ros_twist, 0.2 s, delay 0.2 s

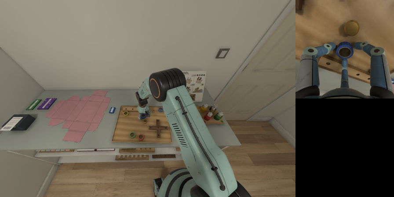R 522 175 27, 0 0 -100, 14 99 0, 54, tips 0 -35 146, 31 18 146, -30 17 146. Base. Head -8 48. Camera 47 200 766, 67 -9 -74, -13 -99 0

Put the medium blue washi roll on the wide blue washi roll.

twist: {linear: {x: 0.000, y: 0.000, z: 0.000}, angular: {x: 0.00, y: 0.00, z: 0.00}}
gripper: {position: 0.049}
thumb: {thumb_x: 0.000, thumb_y: 0.017, thumb_z: 0.000}
index: {index_x: -0.021, index_y: -0.010, index_z: 0.000}
middle: {middle_x: 0.014, middle_y: -0.010, middle_z: 0.000}
cmd_vel: {linear: {x: 0.000, y: 0.000}, angular: {z: 0.00}}
head: {pan: 0.00, tilt: 0.00}
